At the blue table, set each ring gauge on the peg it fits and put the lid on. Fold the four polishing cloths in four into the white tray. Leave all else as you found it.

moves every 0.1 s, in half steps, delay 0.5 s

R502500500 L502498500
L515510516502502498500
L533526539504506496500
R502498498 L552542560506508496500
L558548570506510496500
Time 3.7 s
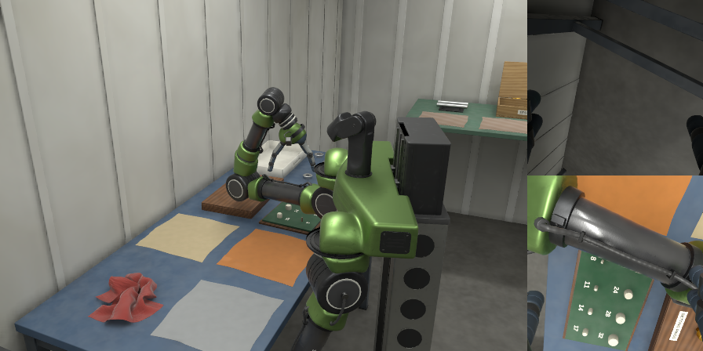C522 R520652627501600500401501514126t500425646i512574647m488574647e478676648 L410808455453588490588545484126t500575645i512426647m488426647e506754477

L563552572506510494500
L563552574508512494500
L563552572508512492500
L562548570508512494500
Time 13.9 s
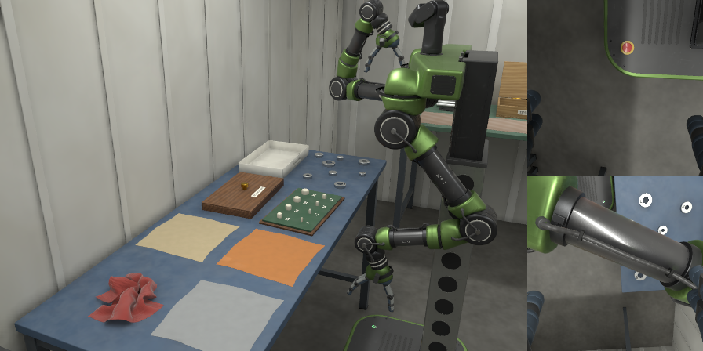C522 R618589735501600500409501541126t500425646i512574647m488574647e583613767 L587762597485598514586520454126t500575645i512426647m488426647e654673565

R502448498e500450500 L500448498e500448500
R502446496e500448500 L502446498e500448500
R502446496e500448500 L502448498e500448500
R502448496e500450500 L502450498e500448500
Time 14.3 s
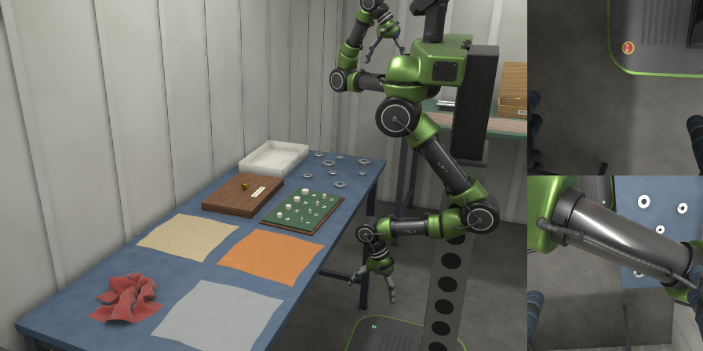C522 R618580735501600500409501541126t500425646i512574647m488574647e583604767 L588753596485598513586520454126t500575645i512426647m488426647e654664565

R500448498e500450500 L500450498e500448500
R500446498e500448500 L500446498e500448500
R502448498e500448500 L500448500e500448500
R502450496e500452500 L502452498e498448500
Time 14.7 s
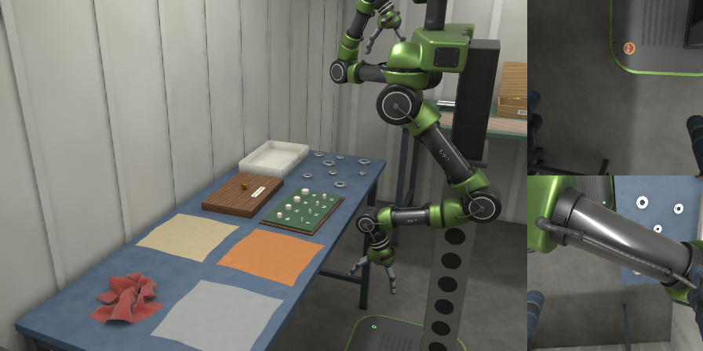C522 R618571735501600500409501541126t500425646i512574647m488574647e583595767 L587744597485598513586520454126t500575645i512426647m488426647e654655565

R502456496e500458500 L502458498e496450500
R502462496e500464498 L502464498e498456500
R502472498e500472500 L502472498e498466500
R502480498 L500480498e500478500
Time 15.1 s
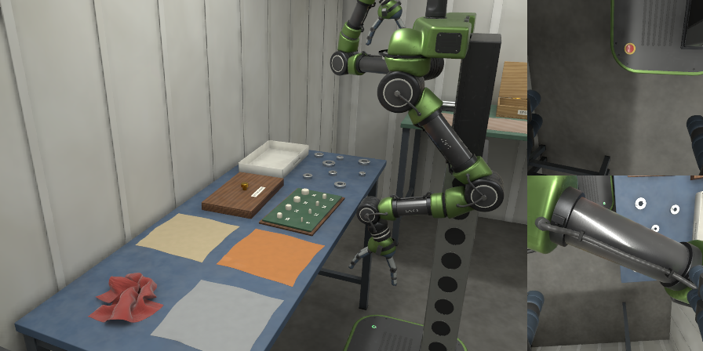C522 R618562735501600500409501541126t500425646i512574647m488574647e583586766 L587735596485598513586520454126t500575645i512426647m488426647e654646565

R502488498 L500488498
hold
hold
R506492500492504486500
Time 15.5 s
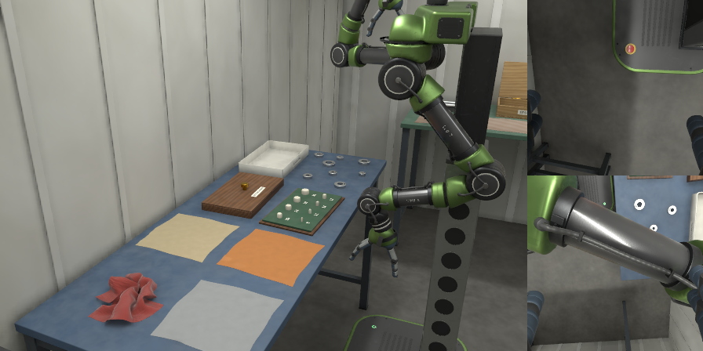C522 R618554735501600500409501541126t500425646i512574647m488574647e583579766 L587727596485598513586520454126t500575645i512426647m488426647e654637565

R510488502483506475500
R512484508479508465500
R512482510479508463500
R510480512479508461500
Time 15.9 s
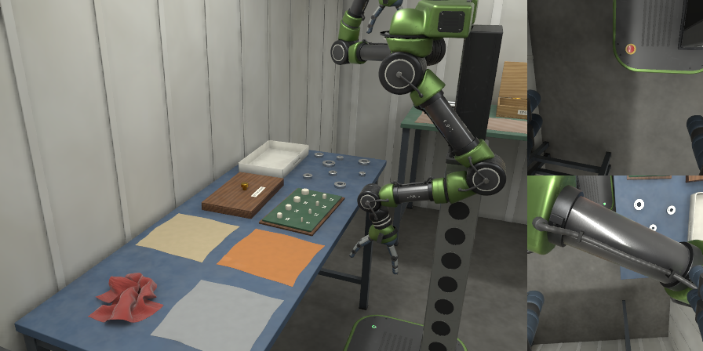C522 R618552735501600500409501541126t500425646i512574647m488574647e583576766 L587725596485598514586520454126t500575645i512426647m488426647e654634565

R510480514479508461500
R507478516479506459500
R505478518479504459500
R501476520479502459500
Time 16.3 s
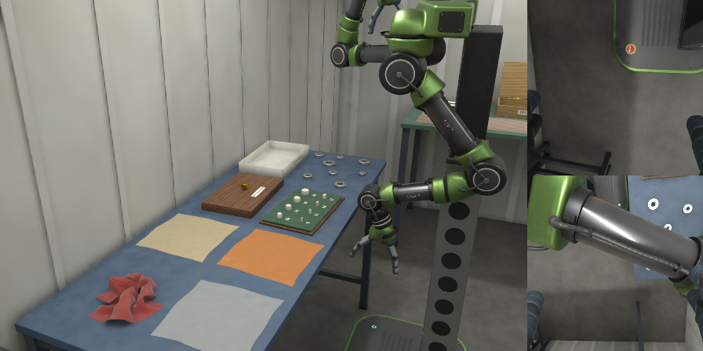C522 R619550736512599492411514543126t500425646i512574647m488574647e583580765 L587725596485598514586520454126t500575645i512426647m488426647e654634565

R501476524481502459500
R499478524481502459500
R501478524482500457500
R503480522484498457500
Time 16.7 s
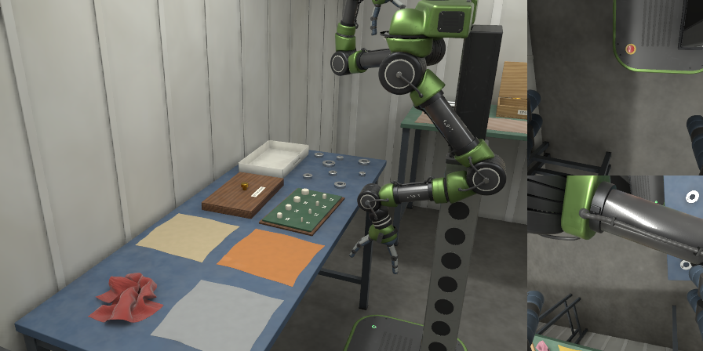C522 R621547738534591478419540543126t500425646i512574647m488574647e583588764 L587725596485598514586520454126t500575645i512426647m488426647e654634565

R505482520488496456500
R505482520488494456500
R503482522488492456500
R499482524488490456500
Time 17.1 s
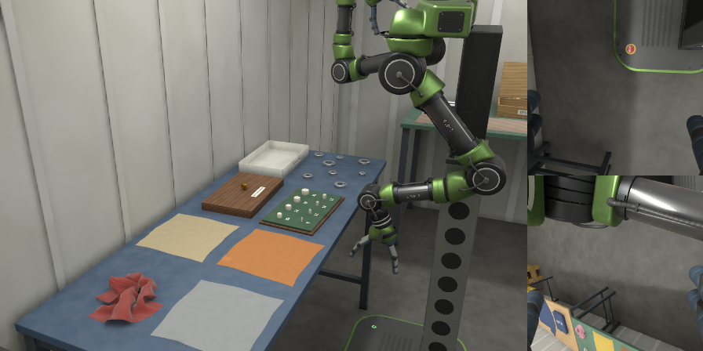C522 R621543742555577466433564537126t500425646i512574647m488574647e584597761 L587725596485598514586520454126t500575645i512426647m488426647e654634565

R495482526488490456500
R491482528491488458500
R489482530491486458500
R485484533489484458500
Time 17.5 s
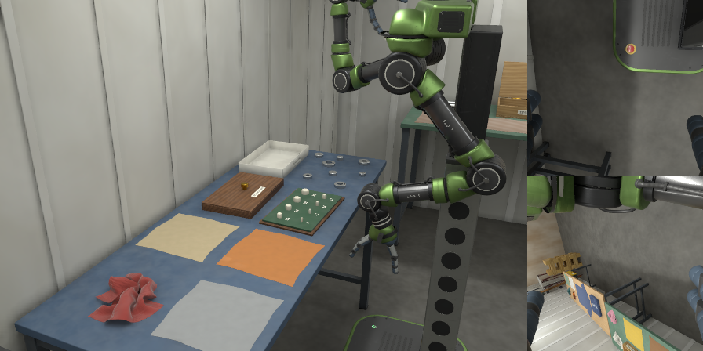C522 R622539747573557462452582530126t500425646i512574647m488574647e585605758 L587725596485598514586520454126t500575645i512426647m488426647e654634565

R481486535488484456500
R477488539489484458500
R473490541489482460500
R471494541487480460500
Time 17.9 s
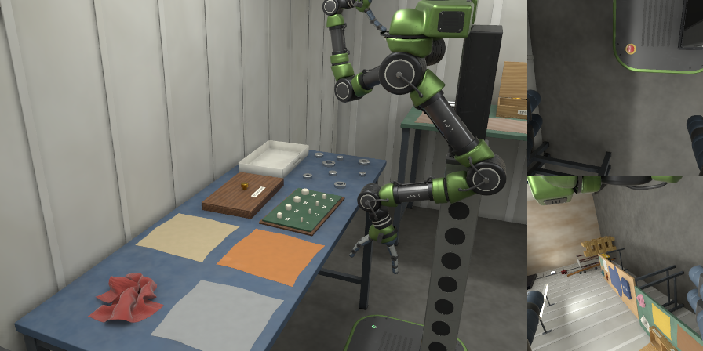C522 R621536752587533463473594521126t500425646i512574647m488574647e587614753 L587725596485598514586520454126t500575645i512426647m488426647e654634565

R467498541487480462500
R463502543487480462500
R462504545487478462500
R458508547485476463500
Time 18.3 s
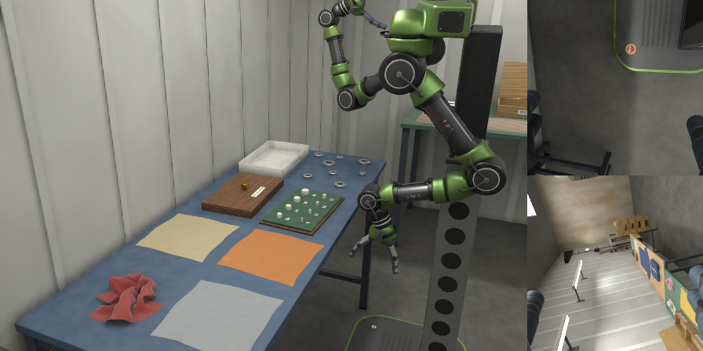C522 R618533759595507470496599513126t500425646i512574647m488574647e590623748 L587725596485598514586520454126t500575645i512426647m488426647e654634565

R456512548485476465500
R454516548483476465500
R450520548483476467500
R448526548481474467500
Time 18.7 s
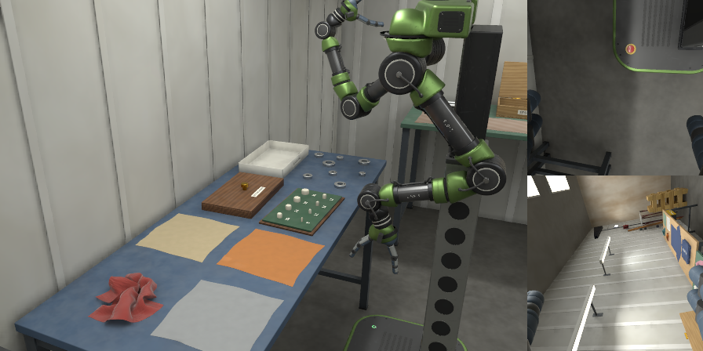C522 R612532767597483482518598506126t500425646i512574647m488574647e593630743 L587725596485598514586520454126t500575645i512426647m488426647e654634565

R446532548481474469500
R444538548481472469500
R442544546481472469500
R441550544479472469500
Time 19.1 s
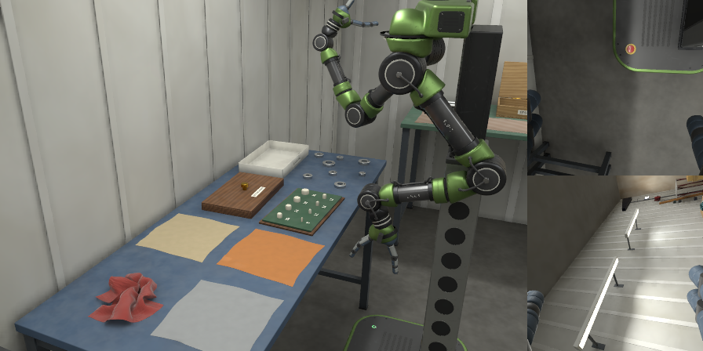C522 R604533776592462498538592501126t500425646i512574647m488574647e597637737 L587725596485598514586520454126t500575645i512426647m488426647e654634565

R441556544477472469500
R439560542477472471500
R439566540475472473500
R439572536475472473500
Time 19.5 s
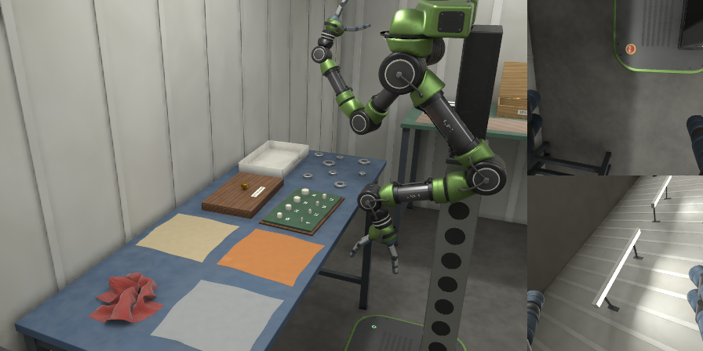C522 R595538786582445517556583498126t500425646i512574647m488574647e602642731 L587725596485598514586520454126t500575645i512426647m488426647e654634565

R441578534473472473500
R441586530473472473500
R441586528473472475500
R439572526473470479500
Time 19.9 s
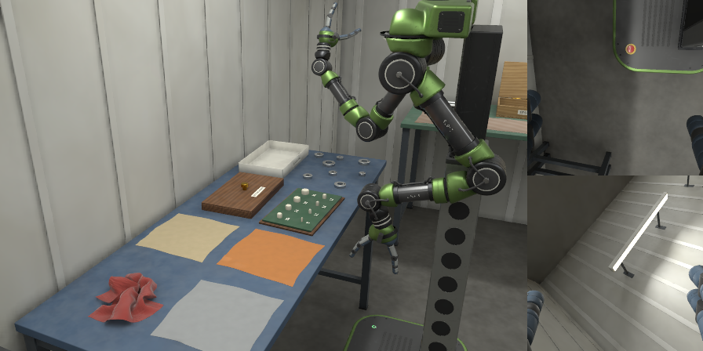C522 R584547794566435538570571498126t500425646i512574647m488574647e607648724 L587725596485598514586520454126t500575645i512426647m488426647e654634565

R437552526473468483500
R433538524473466485500
R433534522474464487500
R433536518474464487500
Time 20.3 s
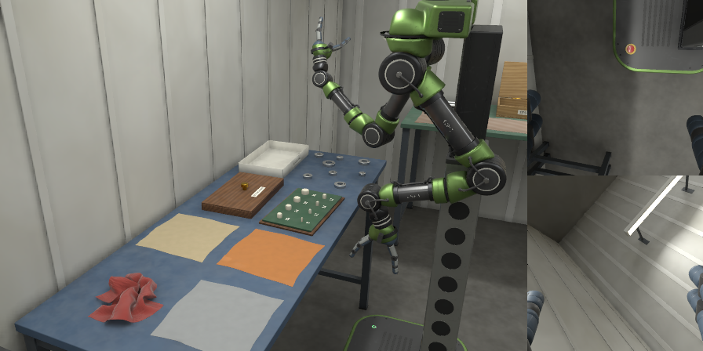C522 R572561801548434558581559500126t500425646i512574647m488574647e613652718 L587725596485598514586520454126t500575645i512426647m488426647e654634565

R435538516474464489500
R434542512472466487500
R438542508472468489500
R450536504476474491500
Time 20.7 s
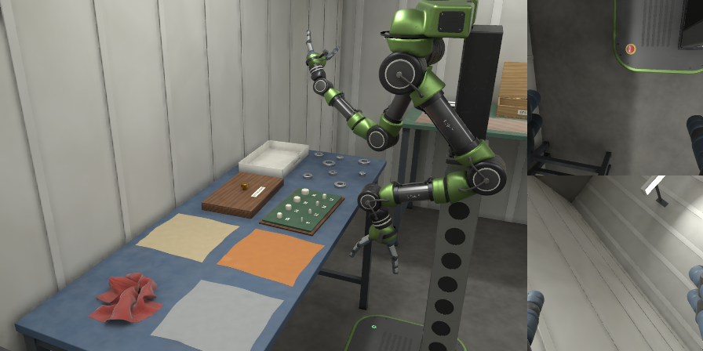C522 R561572807528440575586550507126t500425646i512574647m488574647e616654714 L587725596485598514586520454126t500575645i512426647m488426647e654634565

R462526499484480493500
R472520497488484494500
R478518497488488494500
R480520499486488494500
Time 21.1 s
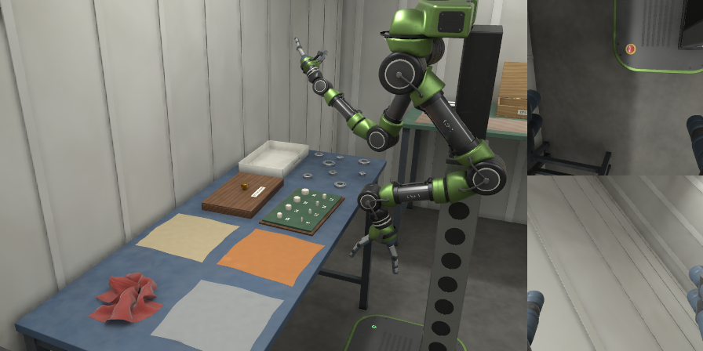C522 R548579811507452587587546518126t500425646i512574647m488574647e616654713 L587725596485598514586520454126t500575645i512426647m488426647e654634565

R470530497482486493500
R458542493474480491500
R448554488468474489500
R447560486466472487500
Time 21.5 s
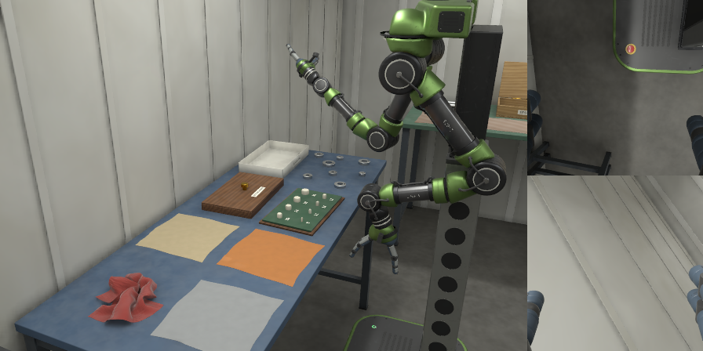C522 R540585811493463593586544524126t500425646i512574647m488574647e616654713 L587725596485598514586520454126t500575645i512426647m488426647e654634565

R449564482463474485500
R453568478463474485500
R457568471463476485500
R461568467463476485500
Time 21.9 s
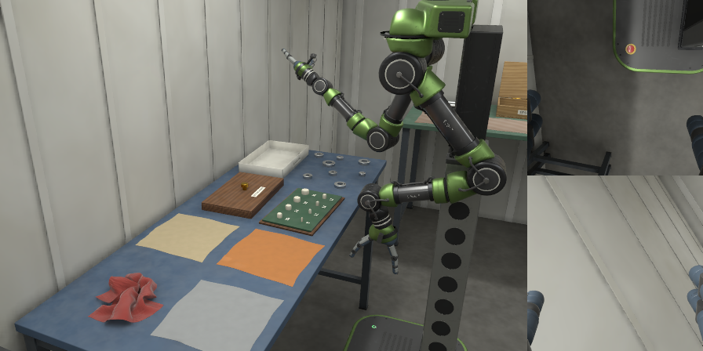C522 R534591811483473595586543528126t500425646i512574647m488574647e616654713 L587725596485598514586520454126t500575645i512426647m488426647e654634565

R467568465461478485500
R471570461461480483500
R475570459461480483500
R478568455461482483500
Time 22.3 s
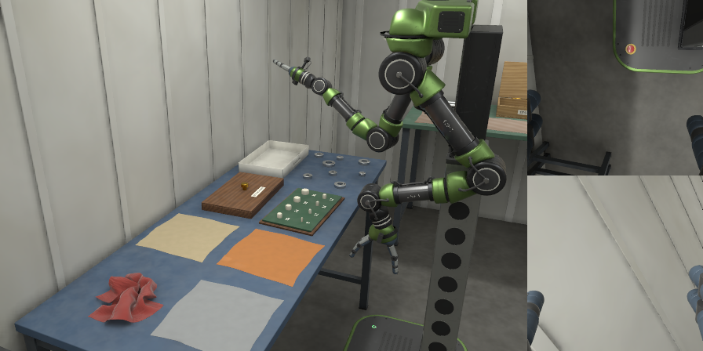C522 R525602809467495594585543532126t500425646i512574647m488574647e615654713 L587725596485598514586520454126t500575645i512426647m488426647e654634565

R484568453461484483500
R488568450459484481500
R494570446459486479500
R498568444459486479500
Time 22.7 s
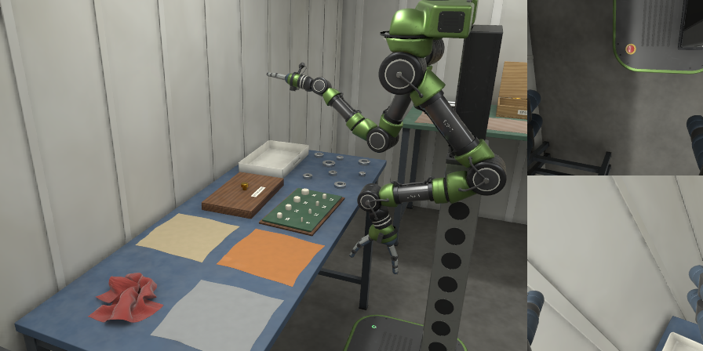C522 R518615803456519587584543533126t500425646i512574647m488574647e615654712 L587725596485598514586520454126t500575645i512426647m488426647e654634565

R504566442461488479500
R508560442461490479500
R508544456471494483500
R505522474484496491500
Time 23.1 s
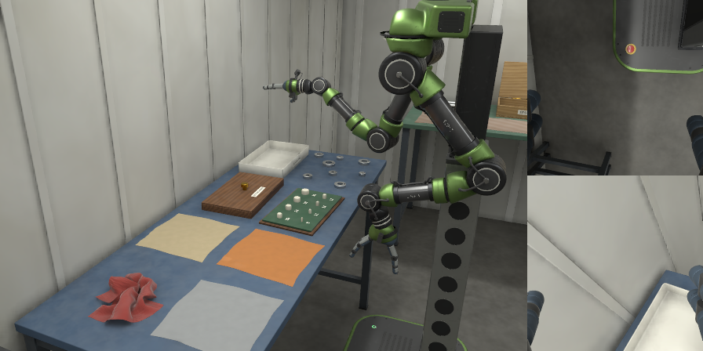C522 R514628795450543575585542532126t500425646i512574647m488574647e615654711 L587725596485598514586520454126t500575645i512426647m488426647e654634565

hold
R502500498
hold
hold
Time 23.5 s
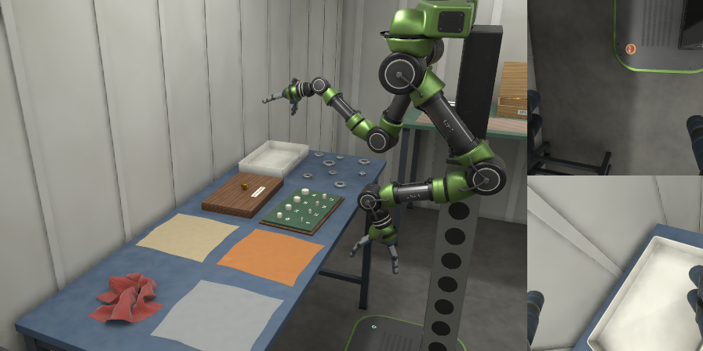C522 R514641785452565559588539529126t500425646i512574647m488574647e615654711 L587725596485598514586520454126t500575645i512426647m488426647e654634565

hold
hold
R502496498
hold
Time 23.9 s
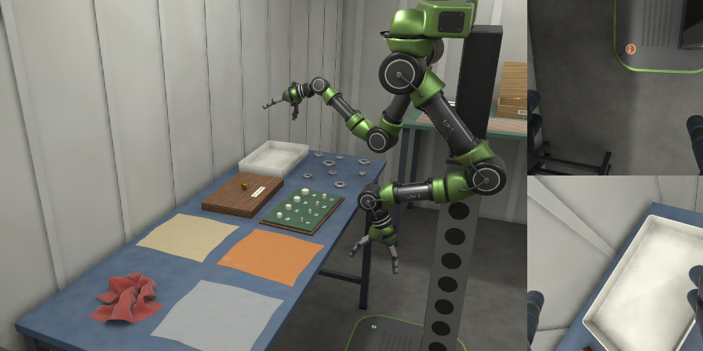C522 R515644781454571553589537527126t500425646i512574647m488574647e615654711 L587725596485598514586520454126t500575645i512426647m488426647e654634565

hold
R502498498
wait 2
R517514479492500492500
R533530461481500483500
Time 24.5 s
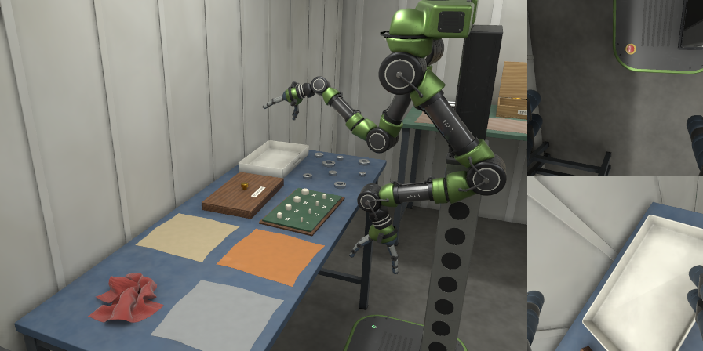C522 R515644781454571553589537527126t500425646i512574647m488574647e615654711 L587725596485598514586520454126t500575645i512426647m488426647e654634565

R544542446475500477500
R546546444473500475500
R548548442473498475500
R546546442473498475500
R546546442473498475500
R546546444471500475500
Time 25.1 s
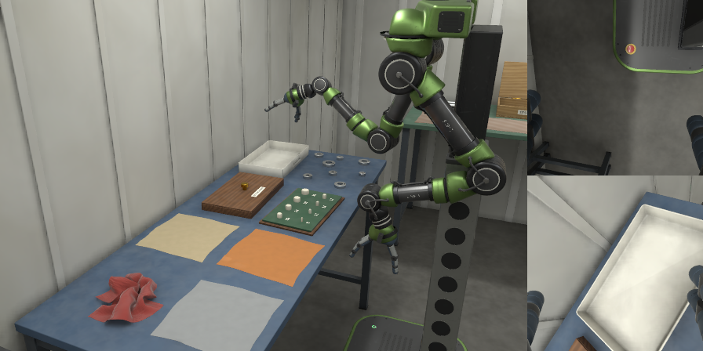C522 R518647777458577548591534525126t500425646i512574647m488574647e616655710 L587725596485598514586520454126t500575645i512426647m488426647e654634565

R546548444471500475500
R542544447473500477500
R531530461481498483500
hold
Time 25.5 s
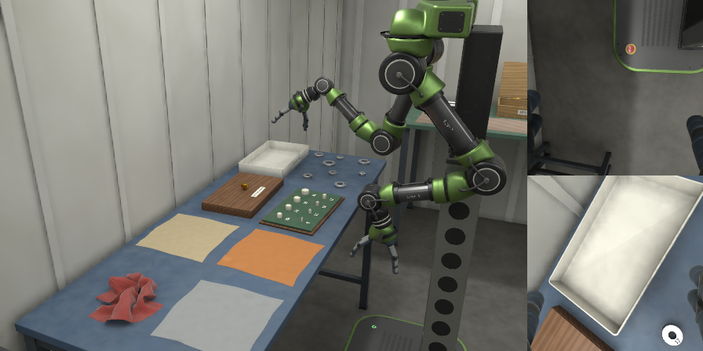C522 R526656767470589535595524521126t500425646i512574647m488574647e618656708 L587725596485598514586520454126t500575645i512426647m488426647e654634565

R506504494
hold
hold
R510528488494500494500
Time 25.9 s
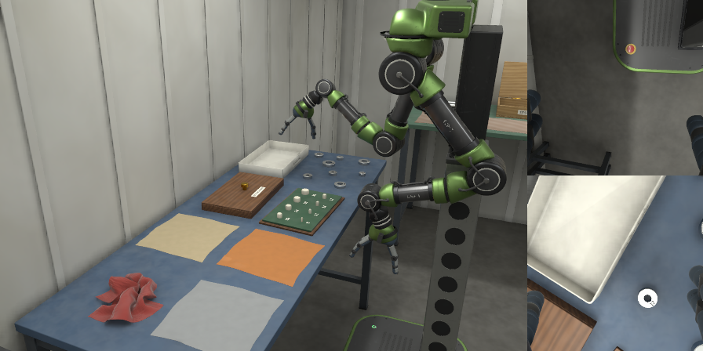C522 R534664758483596520597514518126t500425646i512574647m488574647e620657706 L587725596485598514586520454126t500575645i512426647m488426647e654634565

R521556475488500488500
R529580465483500485500
R529584463481500483500
R529586463481500483500
R527580465481500485500
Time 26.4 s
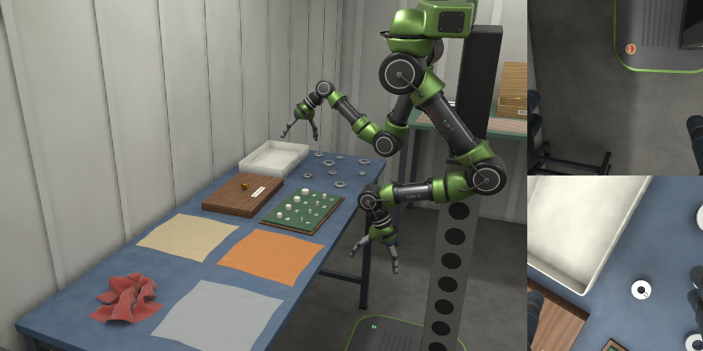C522 R535665756485597517598512519126t500425646i512574647m488574647e620657706 L587725596485598514586520454126t500575645i512426647m488426647e654634565

R521556475488500488500
R512528486
hold
hold
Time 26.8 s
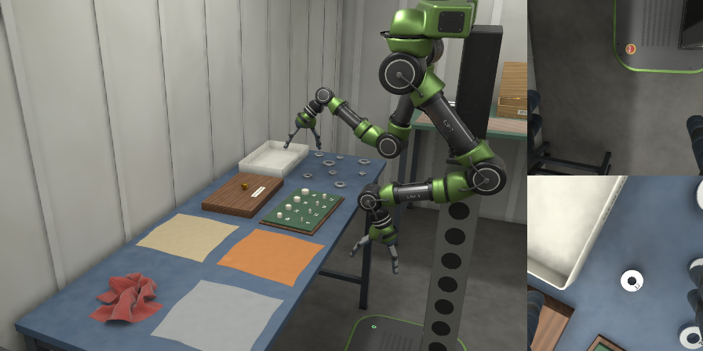C522 R539677751493599509598506518126t500425646i512574647m488574647e624658703 L587725596485598514586520454126t500575645i512426647m488426647e654634565

hold
R500502500t500503500i500497500m500497500
R500506500t500506502i500496501m500496501
R502508500t500503500i500497500m500497500
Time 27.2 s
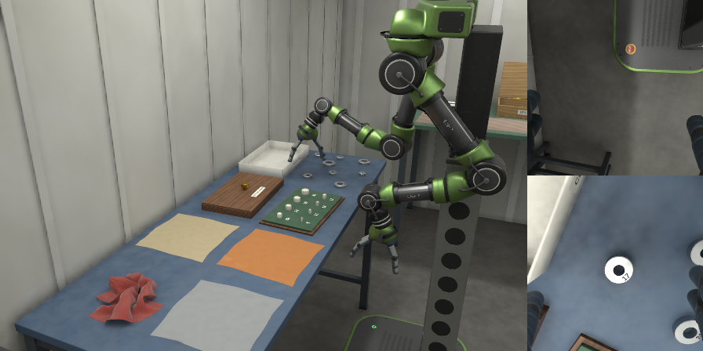C522 R543687746500600500598500518126t500425646i512574647m488574647e626658701 L587725596485598514586520454126t500575645i512426647m488426647e654634565

R502510498t500504501i500497501m500497501
R502510498t500514503i500489503m500489503
R502510498t500503499i500497499m500497499
R502510498
R502510498t500497497i500498498m500498498
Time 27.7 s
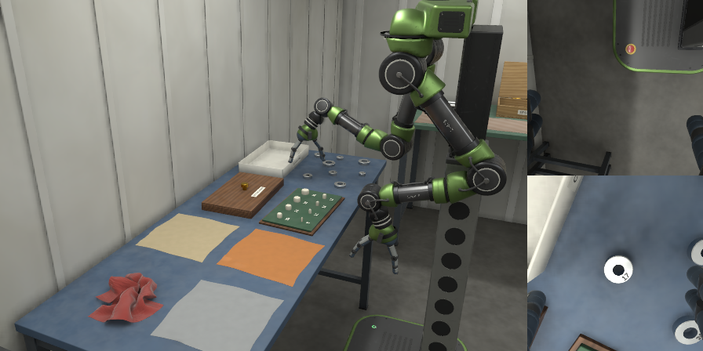C522 R543688746500600500598499518126t500428646i512571647m488571647e626658701 L587725596485598514586520454126t500575645i512426647m488426647e654634565

R502510498t500502499i500498499m500498499
R502510498t500504500i500496500m500496500
R502510498t500505500i500496500m500496500
R502510500500498502500t500505500i500496500m500496500
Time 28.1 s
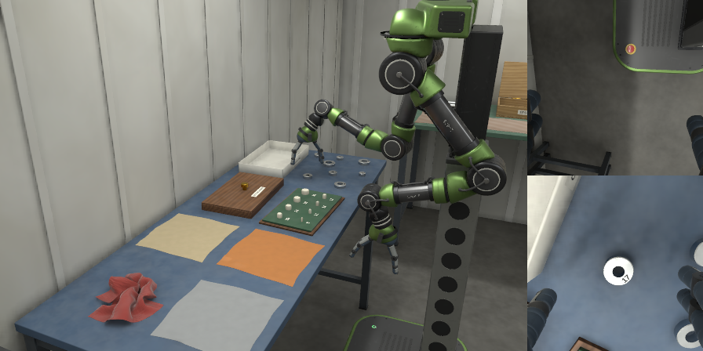C522 R543690746500600500598499518109t500438648i512564649m488564649e627658701 L587725596485598514586520454126t500575645i512426647m488426647e654634565

R502508500t500504500i500496500m500496500
R502508500t500504500i500496500m500496500
R502508498t500505500i500495500m500495500
R502510498i500492500m500492500
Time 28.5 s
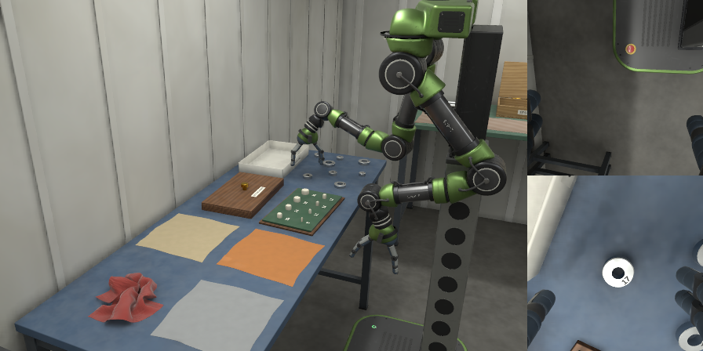C522 R543692746500600500598499518109t500436646i512562647m488562647e628659700 L587725596485598514586520454126t500575645i512426647m488426647e654634565

R502510498t500505500i500495500m500495500
R502510498t500505500i500495500m500495500
R502510500t500505500i500495500m500495500
R502510500t500505500i500495500m500495500
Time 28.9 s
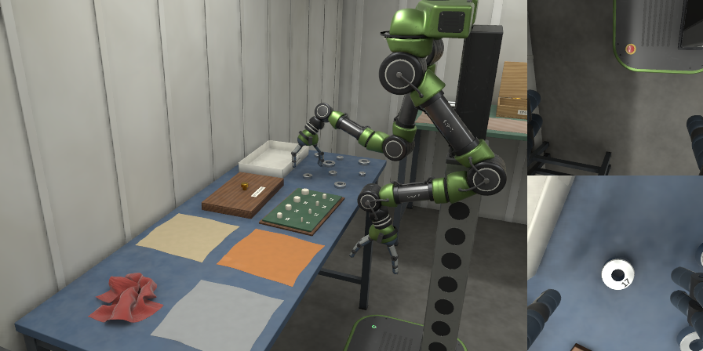C522 R543694746500600500598500518099t500442646i512558647m488558647e628659700 L587725596485598514586520454126t500575645i512426647m488426647e654634565

R502510500t500505500i500495500m500495500
R502510498t500505500i500495500m500495500
R502510498t500505500i500495500m500495500
R502510498498500500500t500505500i500495500m500495500
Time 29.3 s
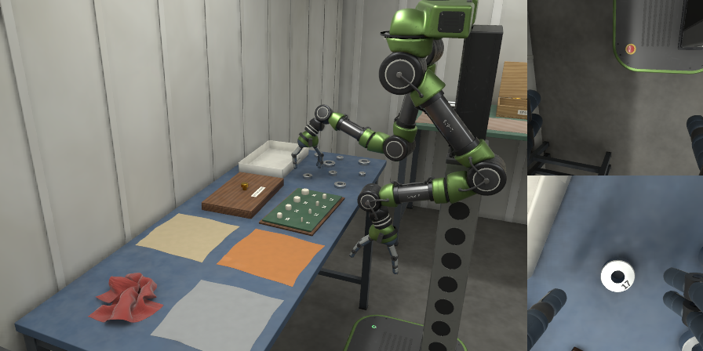C522 R543695745500600500598500518087t500447646i512551647m488551647e629659699 L587725596485598514586520454126t500575645i512426647m488426647e654634565

Rt500505500i500495500m500495500
Rt500506500i500495500m500495500
Rt500514498i500489499m500489499
Rt500504500i500497500m500497500
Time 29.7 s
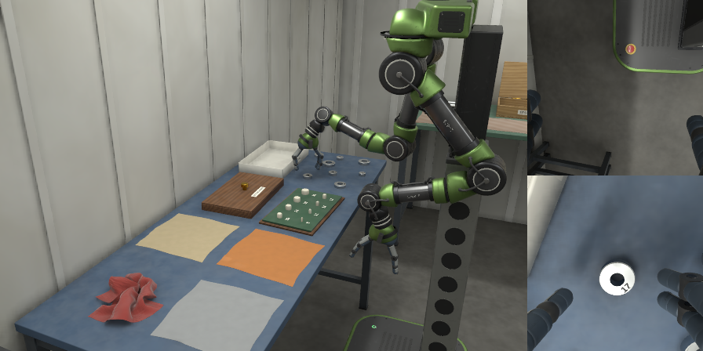C522 R544697745500600500598500518075t500453646i512545647m488545647e629659699 L587725596485598514586520454126t500575645i512426647m488426647e654634565

Rt500497500i500502500m500502500
hold
hold
R500510498502500498500
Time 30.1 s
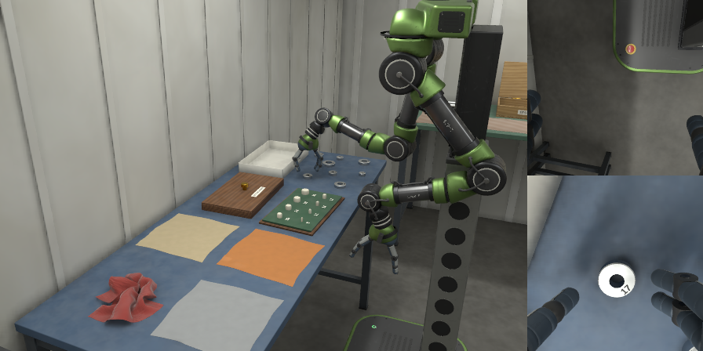C522 R544699745500600499598500518063t500459646i512540647m488540647e629659699 L587725596485598514586520454126t500575645i512426647m488426647e654634565

R500520498
R498528498502500496500
R498530498
R498530498502500496500
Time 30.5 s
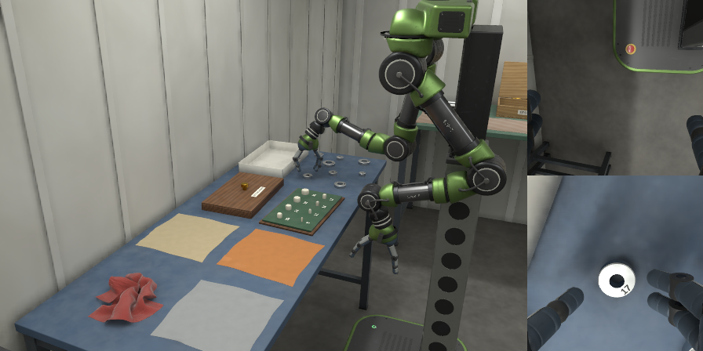C522 R544699745500600499598500518059t500461645i512538647m488538647e629659699 L587725596485598514586520454126t500575645i512426647m488426647e654634565

R500528498502500496500
R500520498
hold
hold
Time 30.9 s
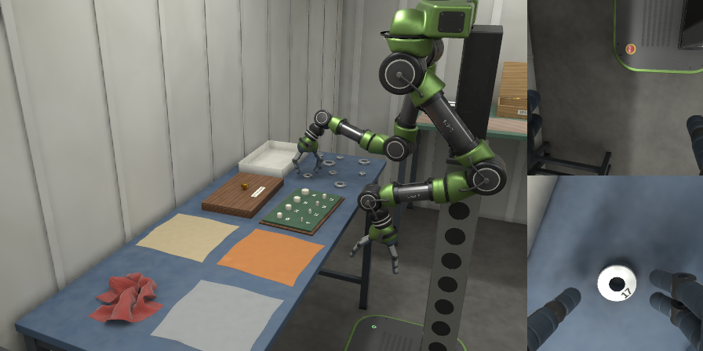C522 R544701745501600500598499518062t500460645i512539646m488539646e629659699 L587725596485598514586520454126t500575645i512426647m488426647e654634565

hold
Rt500508500i500492500m500492500
Rt500512500i500488500m500488500
Rt500512500i500488500m500488500
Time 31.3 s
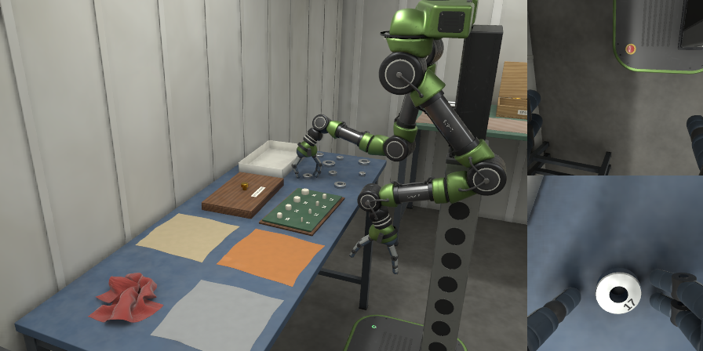C522 R543706745503600501598496518062t500460645i512539646m488539646e629659699 L587725596485598514586520454126t500575645i512426647m488426647e654634565

Rt500512500i500488500m500488500
Rt500501500i500499500m500499500
Rt500502499i500499499m500499499
Rt500506497i500497498m500496498
Rt500509497i500493498m500493498
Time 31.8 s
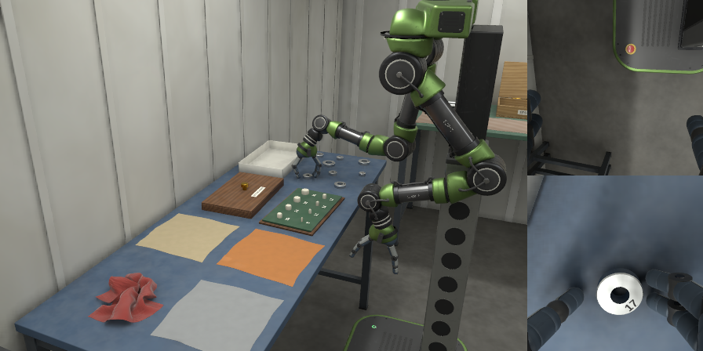C522 R543706745503600501598497518051t500465645i512533647m488533647e629659699 L587725596485598514586520454126t500575645i512426647m488426647e654634565

hold
Rt500510498i500491498m500491498
hold
Rt500510498m500491498
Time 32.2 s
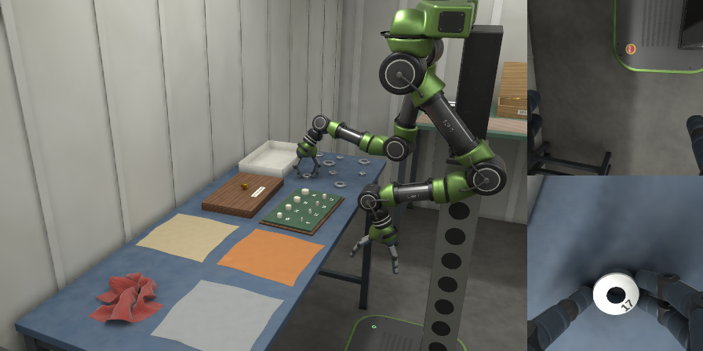C522 R543707745503600501598497518038t500472645i512527647m488527647e629659699 L587725596485598514586520454126t500575645i512426647m488426647e654634565

hold
Rt500511497
R500490500
R500474500
R500456498
R502446498
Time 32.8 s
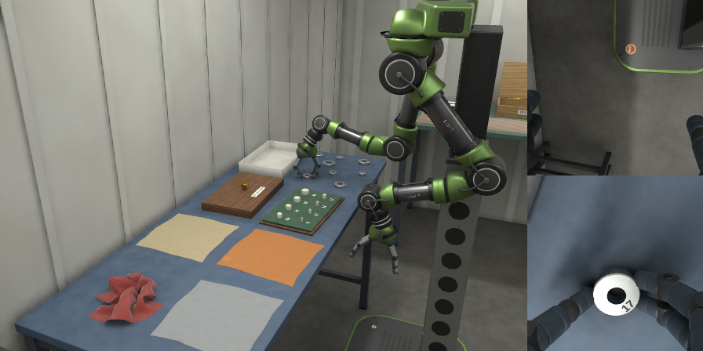C522 R543707745503600501598497518034t500474644i512525646m488525646e629659699 L587725596485598514586520454126t500575645i512426647m488426647e654634565

R502444492
R503448484
R507454470500496500500
R510462454500490500500
R514468437500482500500
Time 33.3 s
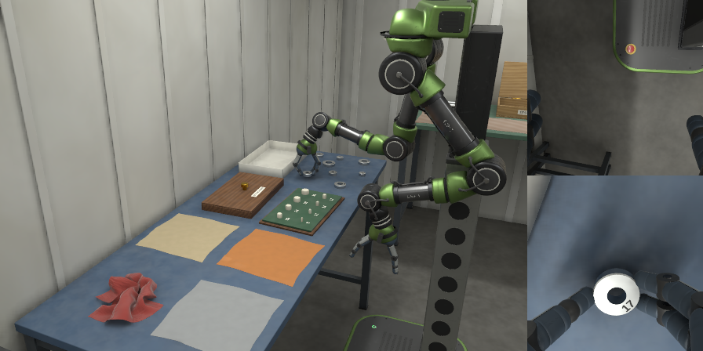C522 R543702745503600501598497518033t500474644i512525646m488525646e629659699 L587725596485598514586520454126t500575645i512426647m488426647e654634565

R517476421500474498500
R521480409500472498500
R523484399498470500500
R522484395498470500500
